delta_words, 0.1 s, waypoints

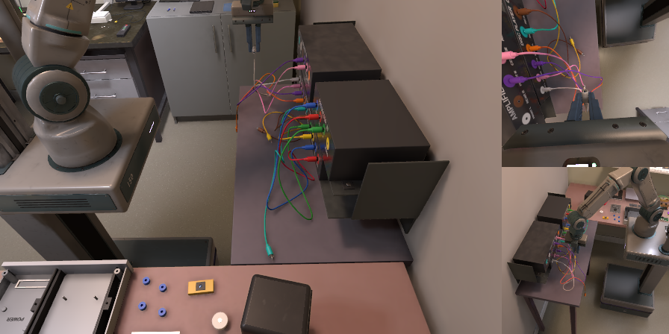R -7 382 888, 1 100 0, -100 1 4, 11. Base. Camera 1427, -3 70 71, 100 4 0

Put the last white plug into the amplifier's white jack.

R right 13 up 7 away 18 tipnear 1 ccw 38 tipright 3 close 11 B500500500
